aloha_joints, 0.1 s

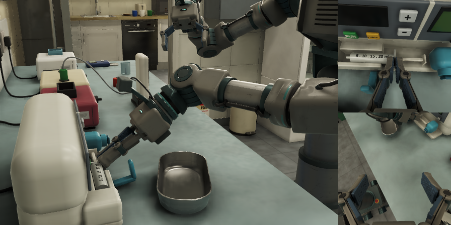R joints 48 40 -32 125 -96 81 0, 429 -70 1096, 18 71 -68, 92 -36 -13, 96. L joints 58 41 -72 98 -164 66 73, 649 221 927, 79 10 -60, 13 -99 1, 3. Torso joints 396. Base. Camera 640 830 1225, -18 -93 -33, -98 19 0
[1.017, 0.718, -1.257, 1.716, -2.869, 1.158, 1.273, 0.03, 0.842, 0.692, -0.560, 2.179, -1.681, 1.420, 0.003, 1.00, 0.396, 0.000, 0.000, 0.000]

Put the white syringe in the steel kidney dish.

[1.021, 0.720, -1.255, 1.721, -2.864, 1.163, 1.270, 0.00, 0.842, 0.693, -0.560, 2.180, -1.681, 1.420, 0.003, 1.00, 0.396, 0.000, 0.000, 0.000]
